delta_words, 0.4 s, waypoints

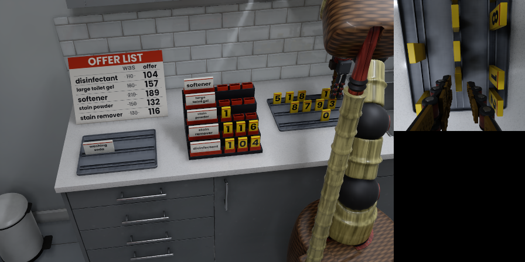R 581 1041 1530, 0 100 1, -11 -1 99, 26. Base. Camera 1142, -2 63 78, 100 3 0

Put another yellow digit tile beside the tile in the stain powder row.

R left 3 down 45 near 2 tipaway 0 B500500500
